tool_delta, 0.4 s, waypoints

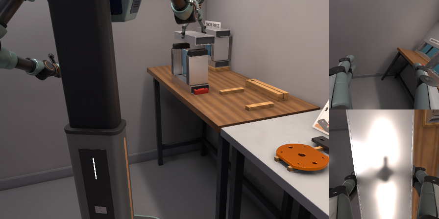R 159 205 1670, -7 98 16, 95 1 31, 107, tips 0 -63 147, 12 61 148, -12 61 148. L -520 329 1466, 14 21 97, 94 -34 -7, 126, tips 0 75 145, 12 -74 147, -12 -74 147. Base. Camera 1386, -1 37 93, 100 4 0

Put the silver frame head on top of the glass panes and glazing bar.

R503473515499500500485t500534501i500473501m500472501 L500500499500500500500 B500500500
